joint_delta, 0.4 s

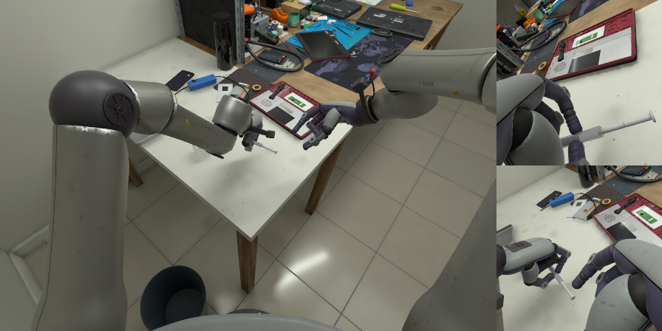R joints 0 27 93 31 43 -9, 517 -142 962, -30 70 -65, 95 13 -30, 33, tips 17 13 137, 26 89 138, 6 36 99, -11 31 88. L joints -20 48 107 -108 20 103, 602 -11 842, 0 0 -100, -97 26 -1, 0, tips 17 -40 113, 24 -60 113, 6 -32 79, -11 -28 71. Camera 46 0 1438, 62 0 -78, 0 -100 0

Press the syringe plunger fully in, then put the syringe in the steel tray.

R467518503502465521501t500500500i500500500m500501500r500500499 L440425497750605387501t500496497i500506497m500500500r500500500
